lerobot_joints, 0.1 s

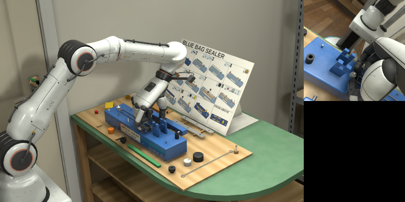R joints -1 41 69 -53 140 127, 582 -9 68, -3 0 -100, -100 -1 3, 11, tips 24 44 155, 25 90 157, 9 61 103, -14 59 89, -31 57 80. Torso joints 457. Base. Camera -321 -1293 960, 52 73 -44, 80 -60 -5
{"j1.pos": -1.1, "j2.pos": 41.0, "j3.pos": 68.8, "j4.pos": -53.2, "j5.pos": 139.6, "j6.pos": 126.9, "grip.pos": 8, "thumb_x.pos": 24.2, "thumb_y.pos": 43.5, "thumb_z.pos": 154.8, "index_x.pos": 24.5, "index_y.pos": 90.3, "index_z.pos": 157.1, "middle_x.pos": 8.8, "middle_y.pos": 61.3, "middle_z.pos": 102.9, "ring_x.pos": -14.0, "ring_y.pos": 59.3, "ring_z.pos": 89.2, "little_x.pos": -30.9, "little_y.pos": 56.6, "little_z.pos": 80.1, "t1.pos": 457.2, "forward.pos": 0.0, "left.pos": 0.0, "turn_left.pos": 0.0}

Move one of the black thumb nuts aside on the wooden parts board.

{"j1.pos": -1.1, "j2.pos": 40.9, "j3.pos": 68.6, "j4.pos": -53.7, "j5.pos": 140.3, "j6.pos": 126.4, "grip.pos": 8, "thumb_x.pos": 24.3, "thumb_y.pos": 44.1, "thumb_z.pos": 154.8, "index_x.pos": 24.5, "index_y.pos": 90.0, "index_z.pos": 157.0, "middle_x.pos": 8.8, "middle_y.pos": 62.3, "middle_z.pos": 104.9, "ring_x.pos": -14.0, "ring_y.pos": 59.3, "ring_z.pos": 92.2, "little_x.pos": -30.9, "little_y.pos": 56.6, "little_z.pos": 82.1, "t1.pos": 457.3, "forward.pos": -0.1, "left.pos": -0.2, "turn_left.pos": 0.0}
